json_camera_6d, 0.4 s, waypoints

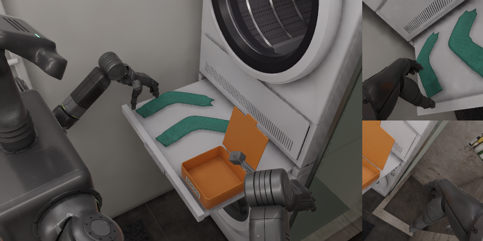R 231 212 833, -1 71 70, 82 -39 41, 96, tips 15 -12 123, 21 106 124, 4 106 125, -13 107 122, -28 104 102. L -133 -74 1313, -1 71 70, -74 46 -48, 88, tips 15 5 124, 21 -98 126, 4 -99 125, -12 -99 122, -28 -99 105. Base. Camera 932, 1 -71 -70
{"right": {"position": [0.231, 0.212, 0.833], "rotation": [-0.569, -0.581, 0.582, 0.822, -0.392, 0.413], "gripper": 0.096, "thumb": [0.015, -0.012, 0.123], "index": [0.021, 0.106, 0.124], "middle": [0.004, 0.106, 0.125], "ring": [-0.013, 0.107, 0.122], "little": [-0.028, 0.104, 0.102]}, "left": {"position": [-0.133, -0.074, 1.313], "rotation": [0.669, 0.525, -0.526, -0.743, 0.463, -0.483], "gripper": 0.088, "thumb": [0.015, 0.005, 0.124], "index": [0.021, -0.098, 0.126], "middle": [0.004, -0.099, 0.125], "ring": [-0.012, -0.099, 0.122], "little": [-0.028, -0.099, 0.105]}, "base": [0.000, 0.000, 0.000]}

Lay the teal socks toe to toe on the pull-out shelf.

{"right": {"position": [0.231, 0.212, 0.833], "rotation": [-0.569, -0.581, 0.582, 0.822, -0.392, 0.413], "gripper": 0.096, "thumb": [0.015, -0.012, 0.123], "index": [0.021, 0.106, 0.124], "middle": [0.004, 0.106, 0.125], "ring": [-0.013, 0.107, 0.122], "little": [-0.028, 0.104, 0.102]}, "left": {"position": [-0.133, -0.068, 1.319], "rotation": [0.670, 0.524, -0.525, -0.742, 0.463, -0.485], "gripper": 0.052, "thumb": [0.015, -0.015, 0.124], "index": [0.021, -0.079, 0.126], "middle": [0.004, -0.080, 0.125], "ring": [-0.012, -0.080, 0.122], "little": [-0.028, -0.083, 0.109]}, "base": [0.000, 0.000, 0.000]}
